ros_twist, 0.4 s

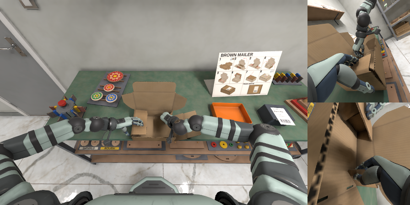R 485 -78 826, 34 -21 -92, 70 71 10, 0, tips 9 36 103, 17 44 105, 4 46 105, -11 48 102. L 407 105 867, -3 -43 -90, -48 80 -36, 81, tips 12 5 104, 18 -89 104, 4 -92 105, -11 -92 102. Base. Head 0 52. Camera 124 1 1471, 62 0 -79, 0 -100 0

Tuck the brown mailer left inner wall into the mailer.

right_twist: {linear: {x: 0.000, y: 0.000, z: 0.000}, angular: {x: 0.00, y: 0.00, z: 0.00}}
right_gripper: {position: 0.000}
right_thumb: {thumb_x: 0.000, thumb_y: 0.000, thumb_z: 0.000}
right_index: {index_x: 0.000, index_y: 0.000, index_z: 0.000}
right_middle: {middle_x: 0.000, middle_y: 0.000, middle_z: 0.000}
right_ring: {ring_x: 0.000, ring_y: 0.000, ring_z: 0.000}
left_twist: {linear: {x: -0.034, y: -0.027, z: 0.012}, angular: {x: -0.22, y: 0.31, z: 0.73}}
left_gripper: {position: 0.080}
left_thumb: {thumb_x: 0.000, thumb_y: 0.000, thumb_z: 0.000}
left_index: {index_x: 0.000, index_y: 0.000, index_z: 0.000}
left_middle: {middle_x: 0.000, middle_y: 0.005, middle_z: 0.001}
left_ring: {ring_x: 0.000, ring_y: 0.004, ring_z: 0.000}
cmd_vel: {linear: {x: 0.000, y: 0.000}, angular: {z: 0.000}}
head: {pan: 0.00, tilt: 0.00}
